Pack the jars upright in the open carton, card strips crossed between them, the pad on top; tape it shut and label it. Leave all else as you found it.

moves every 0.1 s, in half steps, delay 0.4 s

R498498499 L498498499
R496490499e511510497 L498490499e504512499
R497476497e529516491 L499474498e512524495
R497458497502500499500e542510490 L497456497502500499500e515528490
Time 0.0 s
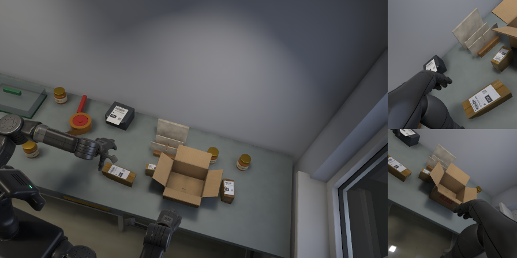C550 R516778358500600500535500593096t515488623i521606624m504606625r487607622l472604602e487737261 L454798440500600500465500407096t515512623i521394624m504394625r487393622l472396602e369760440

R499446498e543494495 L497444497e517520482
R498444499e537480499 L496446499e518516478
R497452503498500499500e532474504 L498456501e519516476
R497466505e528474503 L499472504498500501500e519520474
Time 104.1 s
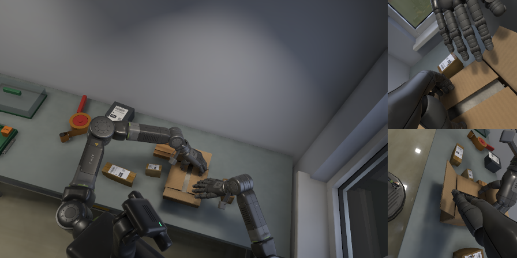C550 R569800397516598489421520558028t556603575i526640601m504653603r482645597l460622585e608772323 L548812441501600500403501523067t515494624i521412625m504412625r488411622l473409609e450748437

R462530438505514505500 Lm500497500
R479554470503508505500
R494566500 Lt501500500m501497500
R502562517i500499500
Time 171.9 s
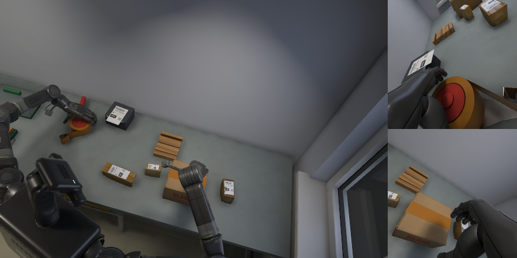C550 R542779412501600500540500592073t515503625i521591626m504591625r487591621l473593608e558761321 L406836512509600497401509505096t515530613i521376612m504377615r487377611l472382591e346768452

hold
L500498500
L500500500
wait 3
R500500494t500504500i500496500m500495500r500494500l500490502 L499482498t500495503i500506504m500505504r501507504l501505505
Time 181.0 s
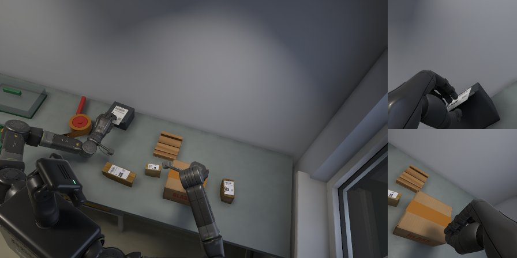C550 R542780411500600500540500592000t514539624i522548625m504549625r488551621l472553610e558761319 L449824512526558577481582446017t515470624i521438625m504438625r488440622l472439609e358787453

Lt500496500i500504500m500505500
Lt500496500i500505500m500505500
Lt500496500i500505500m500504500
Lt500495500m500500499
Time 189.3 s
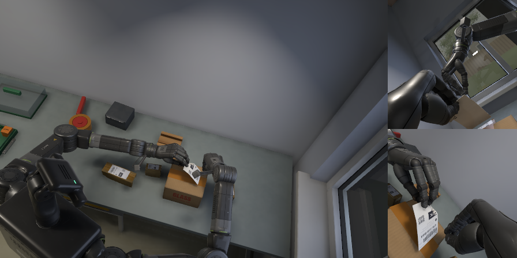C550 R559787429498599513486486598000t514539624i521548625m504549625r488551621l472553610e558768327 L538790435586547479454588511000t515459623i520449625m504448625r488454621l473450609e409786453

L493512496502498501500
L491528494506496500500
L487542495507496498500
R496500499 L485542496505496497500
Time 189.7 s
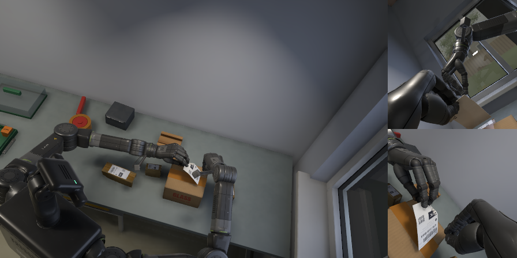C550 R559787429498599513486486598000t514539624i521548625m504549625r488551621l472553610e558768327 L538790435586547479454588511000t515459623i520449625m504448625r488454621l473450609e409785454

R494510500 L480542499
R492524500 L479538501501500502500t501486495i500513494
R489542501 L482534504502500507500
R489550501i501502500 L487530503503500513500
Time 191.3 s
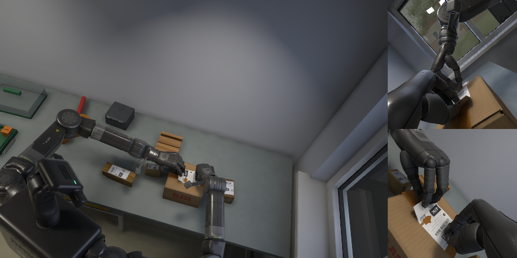C550 R555810430498599514486486598000t514539624i522548625m504549625r488551621l472553610e556776324 L534809435561579490424562521000t516460624i522449625m504450624r488454621l473450609e413765456

R474502506t506536479i498482490m501490495
R478500505t505532481i498484491m501491495
R485500502t503521488i498488494m500493496 Li500511495r501504498
Rt503512494i501492497m500496498
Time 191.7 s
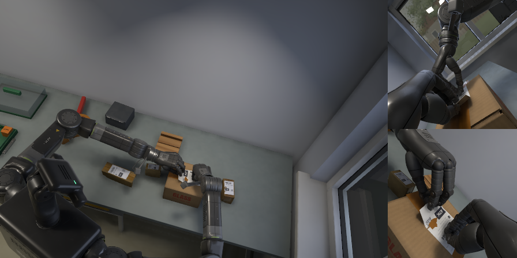C550 R551812431498599514486486598000t513541623i522549625m504549625r488551621l472553610e556777324 L534810435561579490424561521000t515460624i520449625m504450624r488453621l473450609e413765456

Rt501503498i501497499m500498499
Rt499492503i498506503m500501501 Lt499484494i498509496m500501500
Rt499492502
R502500499t499493502i500503501
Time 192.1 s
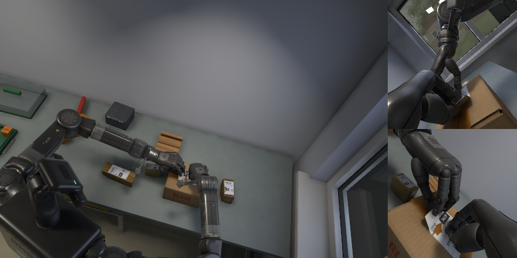C550 R548812432498599514486486598000t514548620i524548624m504550624r488551621l472553610e556778325 L534810435561579490424561521000t516460624i521449625m504450624r488454621l473450609e413765456

R511502497
R522502493t499494502 Li499511495r500504497
R529504491
R523504492t499495501
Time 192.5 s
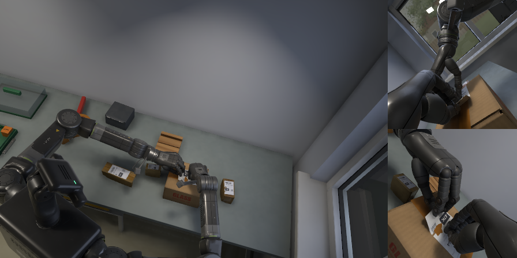C550 R548812432498599514486486598000t513547620i523550626m503549625r488551621l472553610e556778325 L534810435561579490424561521000t515460624i521449625m504449625r488454621l473450609e413765456

R509506496500500500500
R494506500i499499500
R484506504t499505498i499495498m500499500
R476506504t501520491i498487495m500495498
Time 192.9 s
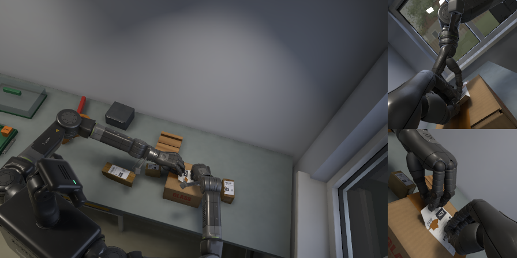C550 R552812431498599514485486598000t514544621i523553626m503549625r488551621l472553610e556778324 L534810435561579490424561521000t515460624i521449625m504449625r487454621l473450609e413765456

R472504505t502524488i497485493m501494497
R477504502t501515493i498492496m501497499
Rt500504498i498499499m501500500
Rt499495501i499503501m500502501
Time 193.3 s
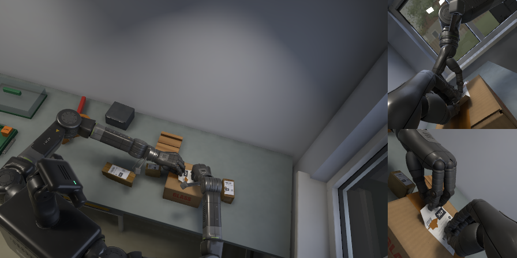C550 R551812431498599515486485598000t513542621i522550625m503548624r488551621l472553610e556778324 L534809435561579490424561521000t515460624i521449625m504449625r487454621l473450609e413765456

Rt498494502i499503502
Rt498494501i500502501
Rt499496501m500502502 Lt500488496i500508497m500501500
Lt500496499i500503499r500501499
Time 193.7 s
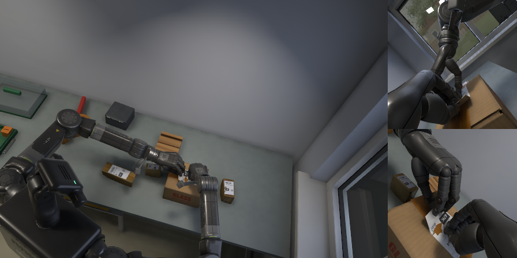C550 R548812432498599514485486598000t513546620i523548624m504549624r488551621l472553610e556778325 L534810435561579490424561521000t515460624i521449625m504449625r487454621l473450609e413765456

Rm499502502 Lt500501500i500499500m500499500r500499500
Rt499497501 Lt500501500m500498500r500498500l500498500
Lt500502500i500498500m500497500r500498500l500497500
Lt500502500i500497500m500497500r500497500l500496500
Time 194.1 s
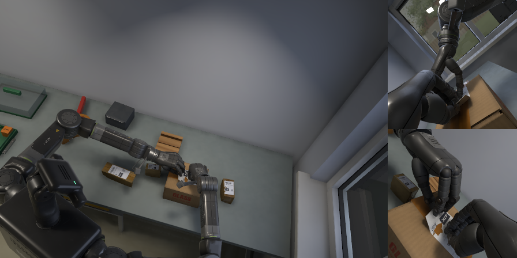C550 R548812432498599514485486598000t513543620i522549625m504549624r488551621l472553610e556778325 L534810435561579490424561521000t515460624i521449625m504449625r487454620l473450609e413765456

Lt500506500i500493500m500493500r500492500l500494500
Lt499507500i500493500m500493500r500489501l500491500
Lt499507500l500494500
Lt499506500i500497501m500497501r500493501l500494500
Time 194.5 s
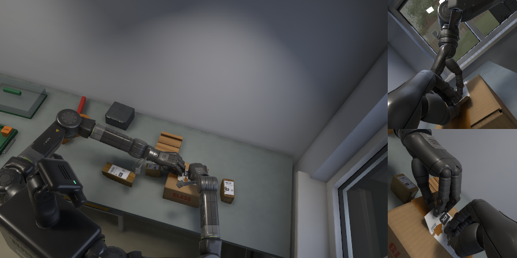C550 R548812432498599514485486598000t513542620i522550625m503548624r488551621l472553610e556778325 L534810435561579490424561521000t515462624i521447625m504447625r487452620l473448609e413765456

Ri500500501 Ll500496500
hold
hold
Ri499499500
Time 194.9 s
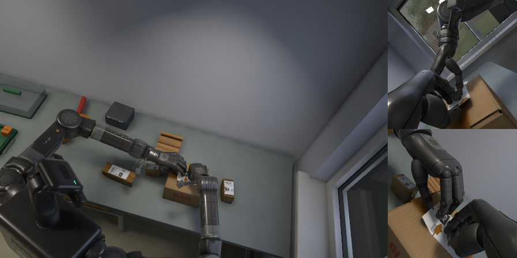C550 R548812432498599514485485598000t513542620i522550625m503548624r488551621l472553610e556778325 L534810435561579490424561521014t515469624i521440625m504440625r487441621l473440609e413765456

Lt499501500
Lt500499500
L494498500t500497500
L487498501t500496501
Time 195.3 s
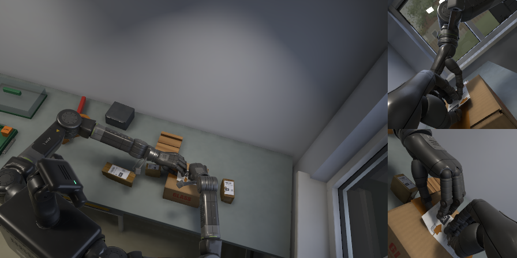C550 R548812432498599514485486598000t513541620i522549625m503548624r488551621l472553610e556778325 L534810435561579490424561521017t515471624i521439626m504439626r487438621l473437609e413765456

L481496503t500497501
Ri500499499 L476496504t500498500
L471492507
L463486509
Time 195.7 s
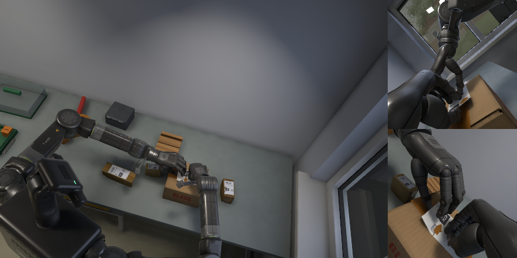C550 R548812432498599514485485598000t513541620i522550625m503548624r488551621l472553610e556778325 L534810435561579490424561521016t515470624i521439626m504439626r487438621l473437609e413765456

Ri499499500 L454474511
L445464512
Ri499498500 L441454513
L439450513
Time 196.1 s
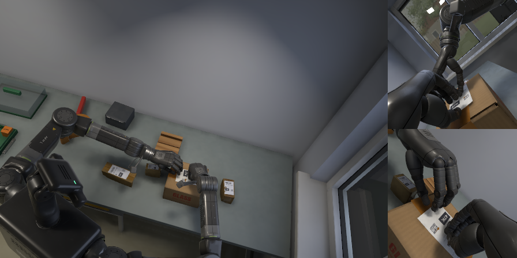C550 R548812432498599514485485598000t513541620i522549625m503548624r488551621l472553610e556778325 L529809436561579490424561521014t515467625i521439626m504439626r487438621l473437609e408765458

Rm500502501 L447456511
L463468507
L481482503
R498504499 L491492502
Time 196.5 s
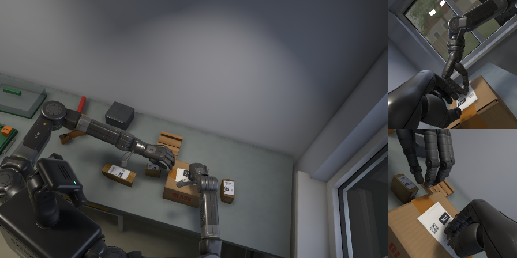C550 R548812432498599514485486598000t513541621i521549625m503548624r488551621l472553610e556778325 L518801439561579490424562521014t515467624i521439626m504439626r487438621l473437609e398759461

Rt499500500
L498498499
hold
R496504499 L496496499
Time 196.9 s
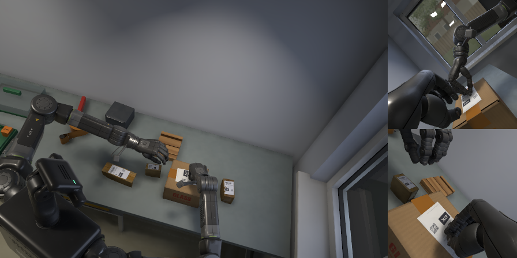C550 R548812432498599514485486598000t513540621i521549625m503548624r488551621l472553610e556778325 L512796440561579490424562521014t515467624i521439626m504439626r487438621l473437609e391752461

R485504502 L484486504
R469504506 L468474510
R454504509 L446456517
R446504511 L428444521
R445504512 L422436523
R450504516 L427440520
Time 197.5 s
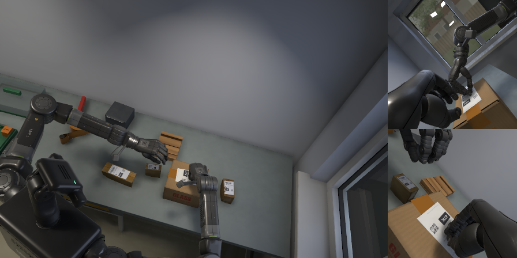C550 R548812432498599514486486598000t512540621i521548625m503548624r488551621l472553610e556778325 L511795440561579490424561521014t515467624i521439626m504439626r487438621l473437609e390751461

R470504527e496500532 L442452516
R490504537t501515495i499492496m500498499 L460468510
R517504529t504529487i498484492m501494497 L480486505
R536502514t506536481i498481489m501492496
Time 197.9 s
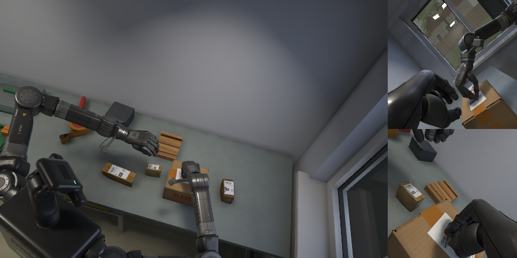C550 R539812434498599514486486598000t512540621i521548625m503548624r488551621l472553610e555779328 L499786444561578490424562521014t515467624i521439626m504439626r487438621l473437609e378739459

R550502499 L501498498
R555504494
R556504490t507529483i498484491
R556504490
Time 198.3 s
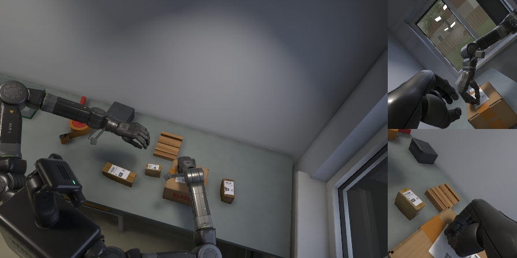C550 R536813440497599514485486598000t512543621i521546624m503547623r488551621l472553610e555779334 L490779447561578490424562521014t515467624i521439626m504439626r487438621l473437609e370730455

R556504490t507529483
R553504489
R539504477t507526485i498484492m503491496
R524504465t505519490i499488495m503493497
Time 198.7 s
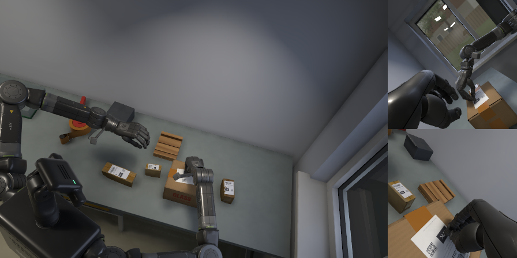C550 R545812440497599514485486598000t512549620i521546624m502549624r487551621l472553610e555779333 L490779447561579490424562521014t515467624i521439626m504439626r487438621l473437609e370730455

R510504453t503511494i500492497m502495498
R499506448t502503498i502496499m501496499
R487506453t502495501i504501501m500498500
R476506467t500494500i501503501
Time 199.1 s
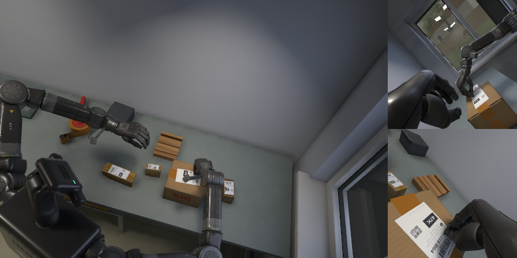C550 R555812438497599514485485598000t512550620i521547624m502550625r487551621l472553610e555779331 L490779447561579490424562521014t515467624i521439626m504439626r487438621l473437609e370730455

R461506484
R448506495i500498500r500496500l500496500e501496496
R442508499t501498501
R442508499t501502500i500496499m502494498r500496500
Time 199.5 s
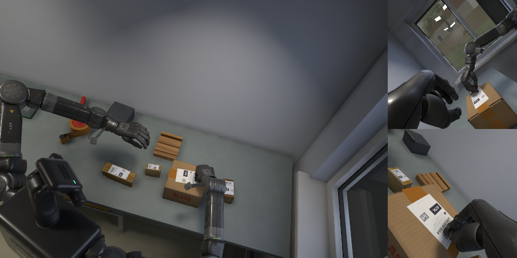C550 R555812429498599515485485598000t513548621i523547625m503551625r488551621l472553610e556778322 L490779446561579490424562521014t515467624i521439626m504439626r487438621l473437609e370730455

R440508501i500497499m502494497
R443506504t501500500i500503501r500503500l501503500
R449502505
R458496503
